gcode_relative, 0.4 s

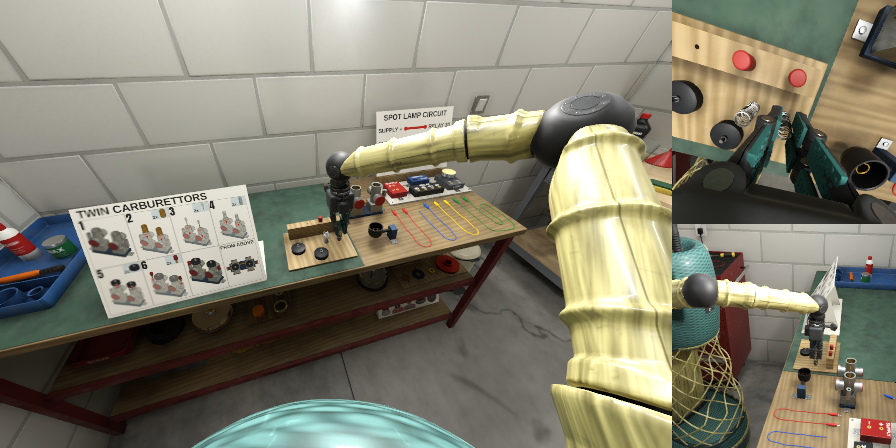R 757 26 72, 0 0 -100, 33 -94 0, 16. Camera 137 4 592, 77 4 -63, 6 -100 0

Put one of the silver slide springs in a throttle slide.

G91 G1 X21.9 Y-15.0 Z60.0 A0.0 B0.0 C0.0 S14.0
